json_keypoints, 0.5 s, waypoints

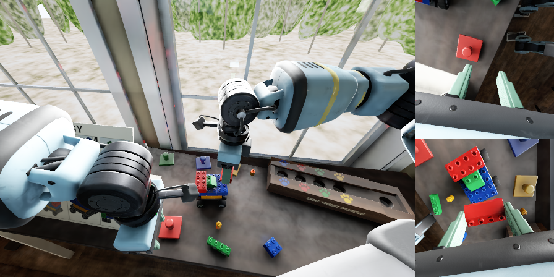R 440 -139 941, 0 0 -100, 89 -46 0, 62. L 340 61 915, 0 0 -100, -97 24 0, 43. Base. Camera 204 -21 1292, 72 -18 -67, -25 -97 0
{"right": {"points": [441.0, -139.0, 1061.2, 403.8, -120.1, 941.3, 477.1, -157.9, 941.0]}, "left": {"points": [340.1, 60.3, 1034.7, 309.1, 68.4, 914.8, 370.7, 53.2, 914.6]}, "base": [0.0, 0.0, 0.000]}

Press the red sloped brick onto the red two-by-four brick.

{"right": {"points": [458.8, -65.9, 1050.3, 423.8, -55.5, 930.3, 494.2, -74.6, 930.4]}, "left": {"points": [340.1, 60.6, 1034.7, 309.1, 68.5, 914.8, 370.7, 53.3, 914.7]}, "base": [0.2, -0.1, 0.000]}
